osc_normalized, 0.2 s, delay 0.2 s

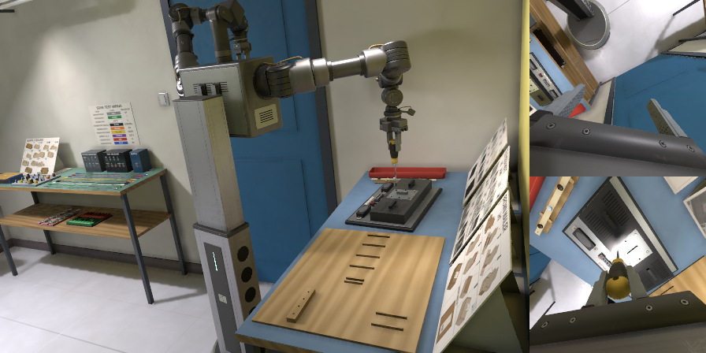R 503 -434 247, -1 1 -100, -32 -95 -1, 31. L 431 290 626, 0 0 -100, 44 90 0, 110. Base. Camera -1083 -1264 738, 67 68 -30, 67 -73 -15

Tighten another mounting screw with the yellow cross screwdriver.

[0.000, 0.005, -0.003, 0.000, 0.001, 0.648, 0.68, 0.000, 0.000, 0.000, 0.000, 0.000, 0.000, -1.00, 0.000, 0.000, 0.000]
